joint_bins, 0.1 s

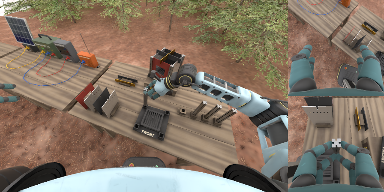R joints 63 48 -67 118 -102 59 -95, 458 -21 186, 23 62 -75, 94 -34 0, 13, tips 18 -14 130, 19 15 131, -19 5 130, -19 -5 130. L joints 105 131 -54 141 -74 94 -59, 271 441 381, 58 14 -80, 32 -95 5, 112, tips 19 66 131, 19 -66 131, -19 -66 131, -19 66 131. Torso joints 704. Base. Camera 126 2 596, 60 0 -80, 1 -100 0

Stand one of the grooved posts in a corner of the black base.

127 128 127 128 127 127 127 0 128 128 128 128 128 128 128 128 128 128 128 128 128 128 128 128 128 128 128 255 128 128 128 128 128 128 128 128 128 128 128 128 128 128 128 128
